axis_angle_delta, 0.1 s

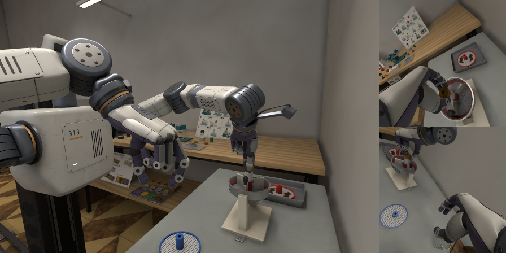R 512 -178 251, 0 0 -100, 96 26 0, 39, tips 15 20 124, 24 74 125, 6 74 125, -10 40 66, -22 39 59. L 654 113 181, 0 0 -100, 9 -100 0, 21, tips 16 -29 124, 24 -64 125, 5 -65 125, -10 -40 60, -21 -40 54. Base. Camera 685 -458 393, -36 92 -15, 93 35 -4

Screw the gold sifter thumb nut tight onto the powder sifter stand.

right position: 0.0 0.0 0.0; gripper: 3.8; thumb: 0.0 0.0 0.0; index: 0.0 0.0 0.0; middle: 0.0 0.0 0.0; ring: 0.0 0.0 -0.1; little: 0.1 0.0 -0.1
left position: 0.0 0.1 0.0; rotation: 0.00 0.00 -1.00 27.5; gripper: 0.6; thumb: 0.2 -1.7 -0.5; index: -0.1 0.9 -0.3; middle: 0.0 0.9 -0.3; ring: 0.0 -0.1 -0.3; little: 0.0 -0.1 -0.2
base: 0.0 0.0 0.0
